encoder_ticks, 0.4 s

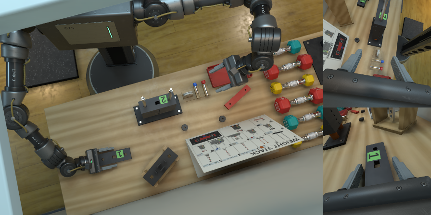R joints 73 15 -111 54 -8 50 -120, 613 12 16, -13 90 -41, 99 15 0, 72. L joints 34 101 -15 108 -83 49 -144, 344 486 288, 13 -63 -77, -98 -21 0, 72. Torso joints 696. Base. Camera 628 241 1311, -18 2 -98, 7 100 0
2881,2217,787,2662,1957,2614,681,72,2431,3192,1875,3271,1108,2610,409,72,696,0,0,2048

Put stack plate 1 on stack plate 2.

2882,2218,787,2666,1956,2611,682,46,2433,3193,1873,3271,1108,2610,409,72,696,0,0,2048
